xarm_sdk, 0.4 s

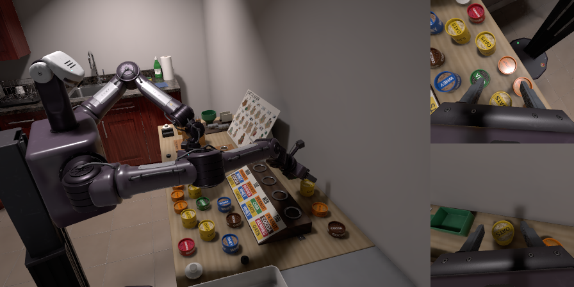R 835 -229 98, 75 0 -66, 0 -100 0, 72. L 418 -7 106, -38 -31 -87, -63 78 0, 72. Base. Camera 112 -890 735, 40 80 -45, 88 -48 -7
right.set_servo_cartesian([835.2, -228.7, 98.1, 179.8, -48.7, 0.2])
right.set_gripper_position(556)
left.set_servo_cartesian([417.5, -7.3, 106.0, -179.9, -29.0, -140.9])
left.set_gripper_position(556)
base.move(0.0, 0.0, 0.0)

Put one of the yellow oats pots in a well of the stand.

right.set_servo_cartesian([845.4, -226.0, 82.5, 180.0, -50.3, -0.2])
left.set_servo_cartesian([432.2, 8.2, 101.9, -179.8, -39.0, -127.7])
